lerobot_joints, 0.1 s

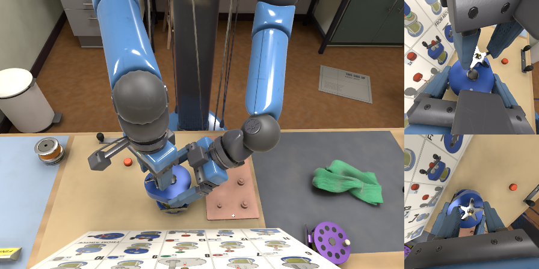R joints -24 27 59 0 -86 -117, 543 -7 120, -1 0 -100, -62 -78 1, 49. L joints -3 13 56 57 -60 -94, 538 26 79, 25 -75 -62, -95 -32 0, 86. Torso joints 845. Base. Camera 797 95 600, -61 -3 -79, -10 99 4
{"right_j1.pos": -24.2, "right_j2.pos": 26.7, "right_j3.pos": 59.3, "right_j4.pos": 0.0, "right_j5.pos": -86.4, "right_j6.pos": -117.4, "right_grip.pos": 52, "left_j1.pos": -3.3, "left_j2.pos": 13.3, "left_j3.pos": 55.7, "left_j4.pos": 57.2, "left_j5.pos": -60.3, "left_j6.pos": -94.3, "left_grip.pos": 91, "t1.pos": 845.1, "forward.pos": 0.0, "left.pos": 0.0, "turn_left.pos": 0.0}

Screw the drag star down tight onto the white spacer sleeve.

{"right_j1.pos": -24.4, "right_j2.pos": 26.5, "right_j3.pos": 59.1, "right_j4.pos": -0.2, "right_j5.pos": -85.7, "right_j6.pos": -88.2, "right_grip.pos": 42, "left_j1.pos": -3.3, "left_j2.pos": 13.3, "left_j3.pos": 55.7, "left_j4.pos": 57.2, "left_j5.pos": -60.3, "left_j6.pos": -94.3, "left_grip.pos": 83, "t1.pos": 844.8, "forward.pos": 0.1, "left.pos": 0.1, "turn_left.pos": 0.0}
